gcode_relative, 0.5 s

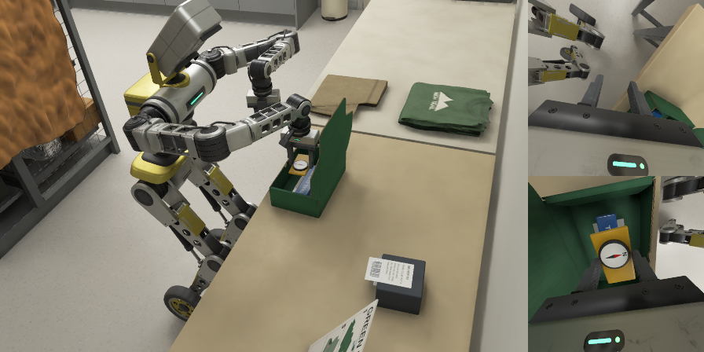R 482 -27 922, 0 0 -100, -100 -5 0, 55. L 281 150 924, 0 0 -100, 96 28 0, 44. Base. Camera 955 -1142 1889, -37 67 -64, 91 41 -10

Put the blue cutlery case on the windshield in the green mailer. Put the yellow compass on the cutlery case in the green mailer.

T1 G91 G1 X7.6 Y22.9 Z-58.4 A-0.2 B0.2 C-3.2 S49.0
